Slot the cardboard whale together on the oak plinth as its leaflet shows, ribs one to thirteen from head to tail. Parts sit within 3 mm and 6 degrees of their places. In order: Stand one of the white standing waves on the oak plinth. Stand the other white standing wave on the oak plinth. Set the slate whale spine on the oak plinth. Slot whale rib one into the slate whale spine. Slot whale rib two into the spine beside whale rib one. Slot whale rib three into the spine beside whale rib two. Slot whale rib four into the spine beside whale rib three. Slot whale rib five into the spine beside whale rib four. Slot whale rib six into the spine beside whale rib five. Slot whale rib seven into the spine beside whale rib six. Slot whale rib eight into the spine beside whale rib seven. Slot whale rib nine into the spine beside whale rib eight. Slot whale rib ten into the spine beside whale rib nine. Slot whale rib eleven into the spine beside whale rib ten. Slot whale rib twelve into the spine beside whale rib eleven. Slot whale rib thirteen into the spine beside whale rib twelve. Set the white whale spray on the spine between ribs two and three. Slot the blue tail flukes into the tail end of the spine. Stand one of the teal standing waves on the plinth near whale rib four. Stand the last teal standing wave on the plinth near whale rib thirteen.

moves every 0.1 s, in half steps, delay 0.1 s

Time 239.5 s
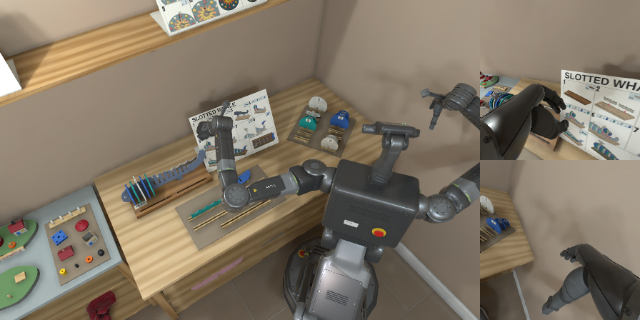C552 R680742481500600500537500593096t515488623i521606624m504606625r487607622l472604602e730737429 L452780502511593536595500469019t515470624i524436625m506436626r490460566l479461560e483759403

L506498504500502500500
L520496514500506500500
L539494528500514500500
L568492549500524500500
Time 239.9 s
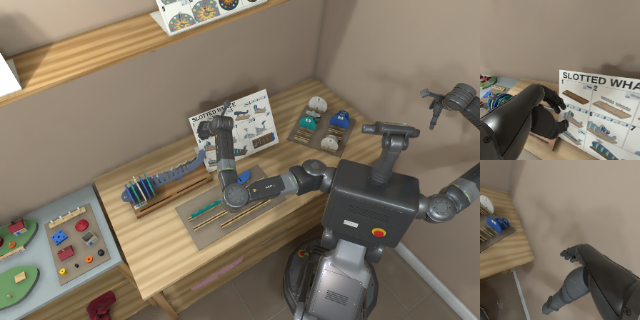C552 R680742482500600500537500593096t515488623i521606624m504606625r487607622l472604602e730737429 L456780505513593535594500465019t515470624i524436625m506436626r490460566l479461560e483759404

L592488566500532500500
L607486579500538500500
L613486583502542499500
L616488584502542499500e483506579
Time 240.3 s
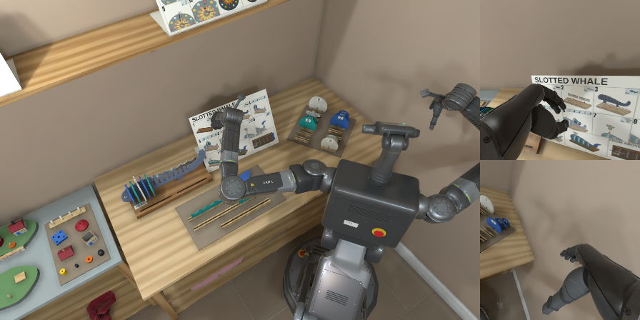C552 R680742482500600500537500593096t515488623i521606624m504606625r487607622l472604602e730737429 L475777519521593531582500443019t515470624i524436625m506436626r490460566l479461560e479758415

L618486583502542499500e486508591
L618484585500542500500e489508601
L618484583499542498500e495506605
L618486583501542497500e503514614
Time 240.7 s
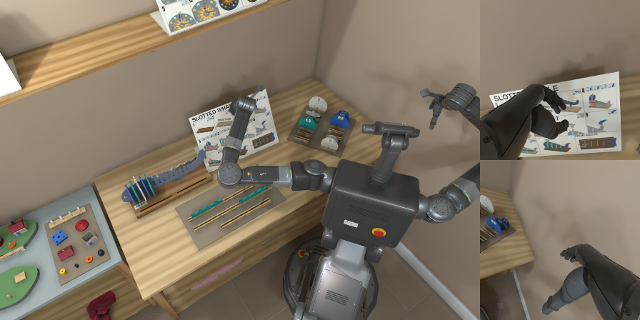C552 R680742482500600500537500593096t515488623i521606624m504606625r487607622l472604602e730737429 L498775535529593524563500422019t515470624i524436625m506436626r490460566l479461560e477760434

L618486583502542499500e511518618
L616486584502542499500
L618486585502542499500
L618484585501542497500
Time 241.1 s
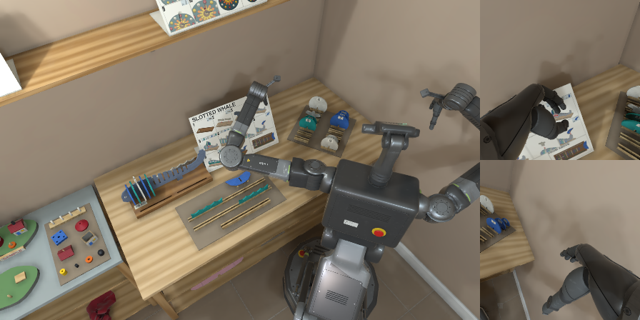C552 R680742482500600500537500593096t515488623i521606624m504606625r487607622l472604602e730737429 L521773552536592514538500407019t515470624i524436625m506436626r490460566l479461560e481764459

L618484583502542499500
L618486583502542499500
L618486583502542499500
L620490583501542497500
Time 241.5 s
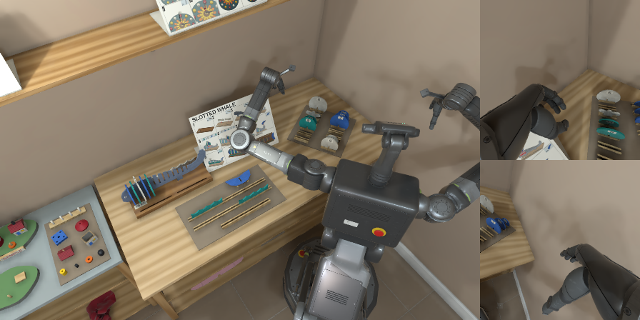C552 R680742482500600500537500593096t515488623i521606624m504606625r487607622l472604602e730737429 L544770568539592503509500400019t515470624i524436625m506436626r490460566l479461560e495768484

L620494583501542497500e598496599
L616502580502540499500e605490590
L616512580502540499500e618490583
L614532578502538499500e624492572
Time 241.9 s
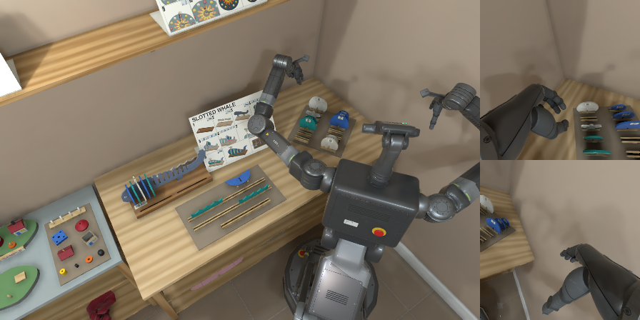C552 R680742482500600500537500593096t515488623i521606624m504606625r487607622l472604602e730737429 L568771584539592491481499402019t515470624i524436625m506436626r490460566l479461560e516767503

L609548576502536499500
L592574566502532499500
L574596553502526499500
L550618534502518499500
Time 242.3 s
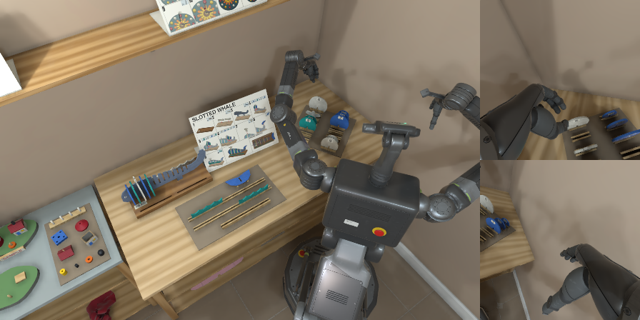C552 R680742482500600500537500593096t515488623i521606624m504606625r487607622l472604602e730737429 L587785597537591482458499409019t515470624i524436625m506436626r490460566l479461560e541765513

L529622519502510499500
L507606508
L499578503
L497548499
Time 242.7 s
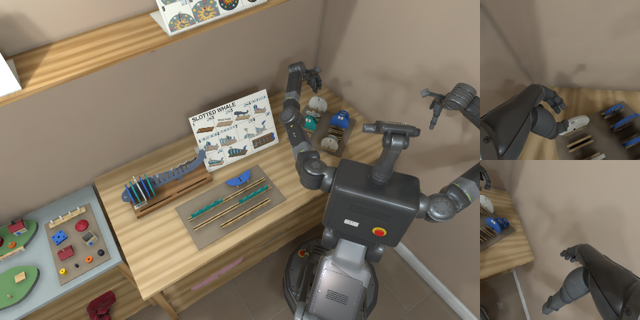C552 R680742482500600500537500593096t515488623i521606624m504606625r487607622l472604602e730737429 L591806600536591481454500411019t515470624i524436625m506436626r490460566l479461560e546774513

L499530498
hold
L501504497
hold
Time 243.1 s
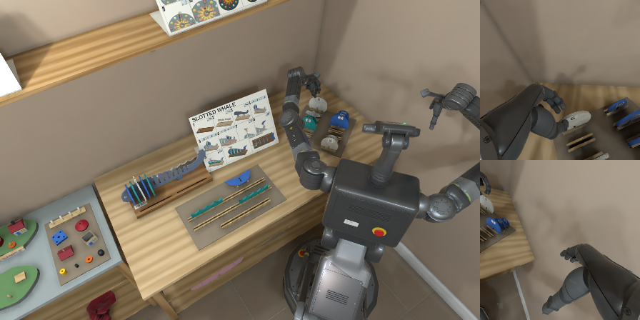C552 R680742482500600500537500593096t515488623i521606624m504606625r487607622l472604602e730737429 L591810601536591481454500411019t515470624i524436625m506436626r490460566l479461560e546776513

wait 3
L499496496
L497496493
hold
hold
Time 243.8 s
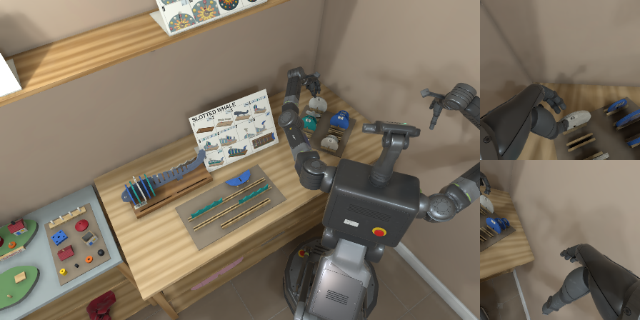C552 R680742482500600500537500593096t515488623i521606624m504606625r487607622l472604602e730737429 L590810600536591481454500411019t515470624i524436625m506436626r490460566l479461560e545777513

hold
hold
L500514496t500495500i500505500m500506500
L500528494
L500532494501498502500i500506500m500506500
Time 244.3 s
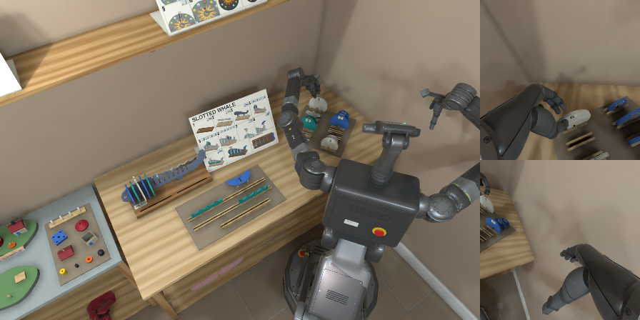C552 R680742482500600500537500593096t515488623i521606624m504606625r487607622l472604602e730737429 L590812600536591481454500411015t515468624i524438626m506439626r490460566l479461560e545778513

L501520497t500496500i500506500m500506500
Lt500496500i500506500m500506500
L501500497t500496500i499506500m500506500
Lt500498499i499502499m500502499
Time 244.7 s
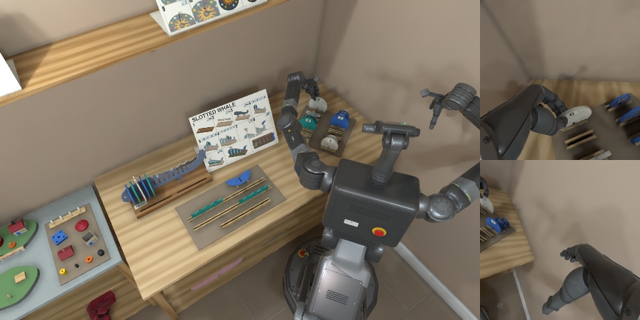C552 R680742482500600500537500593096t515488623i521606624m504606625r487607622l472604602e730737429 L590816600536592482455500411004t515464625i524446626m506446626r490460566l479461560e544781512

Lt501492497i499503498m500503497r500500499l500500499
Lt502487495i499504497m499505496r500500497l500500497
Lt502485495i499505498m499507496
Lt501487496i499506498r500500497l501500497
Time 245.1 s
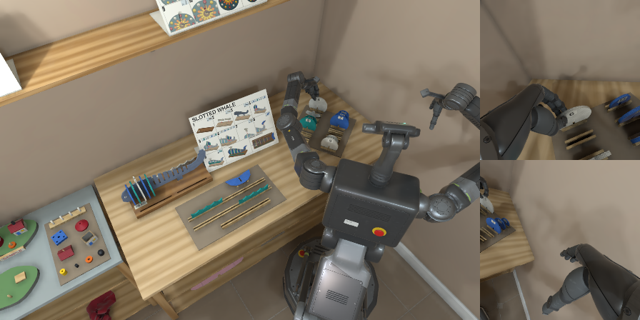C552 R680742482500600500537500593096t515488623i521606624m504606625r487607622l472604602e730737429 L590816600536592482455500411002t515463624i524446625m506446625r491460563l479461557e544781512

L501494497r500500497l501499498
L501486497l501499498
L500472496r499500497l500500498
L499446496
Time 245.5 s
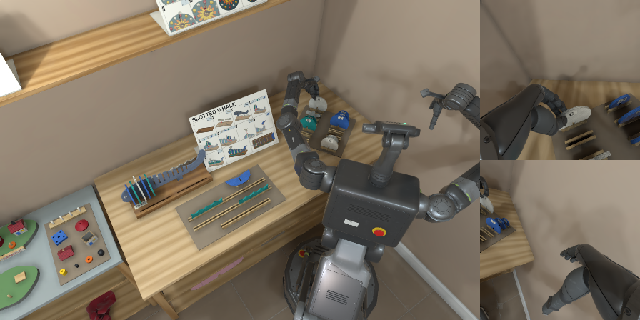C552 R680742482500600500537500593096t515488623i521606624m504606625r487607622l472604602e730737429 L590815600536592482455500411001t515463624i524446625m506446625r491460561l479460555e544780512

L496416495r500499497l500500498e495456504
L492386490500498500500e490444502
L485368482500496500500e483438500
L475358473500492500500m500506497r499499498l500499499
